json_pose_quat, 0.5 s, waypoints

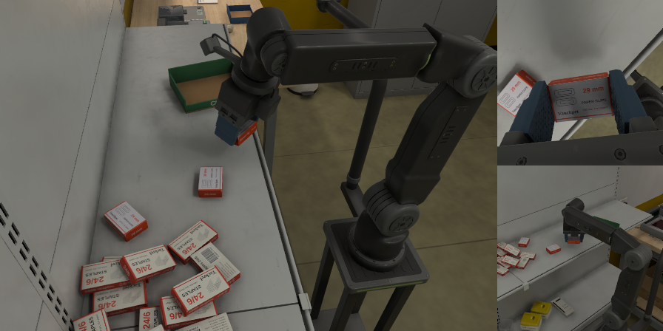R 314 -50 68, 22 -20 -96, -68 -73 0, 55. Camera 390 489 474, -13 -72 -68, -99 16 2
{"arm": {"position": [0.314, -0.050, 0.068], "rotation": [0.054, 0.920, -0.363, 0.138], "gripper": 0.055}}

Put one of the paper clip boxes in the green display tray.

{"arm": {"position": [0.325, -0.204, 0.068], "rotation": [0.109, 0.800, -0.571, 0.149], "gripper": 0.045}}
